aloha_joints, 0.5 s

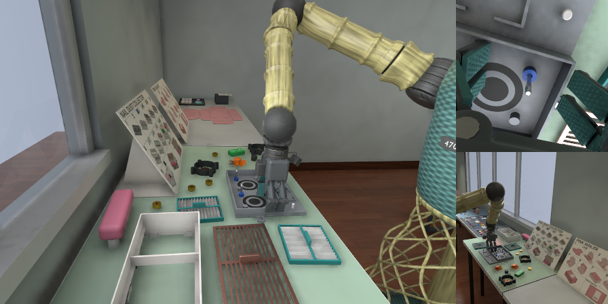R joints 120 30 41 123 -83 -49 79, 592 -108 25, 1 0 -100, -1 100 0, 94. Torso joints 570. Base. Camera 798 505 426, -12 -92 -36, -99 11 4
[2.100, 0.529, 0.709, 2.149, -1.451, -0.862, 1.371, 0.84, 0.570, 0.000, 0.000, 0.000]

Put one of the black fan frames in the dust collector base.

[2.113, 0.535, 0.709, 2.155, -1.438, -0.867, 1.363, 0.86, 0.570, 0.000, 0.000, -0.001]
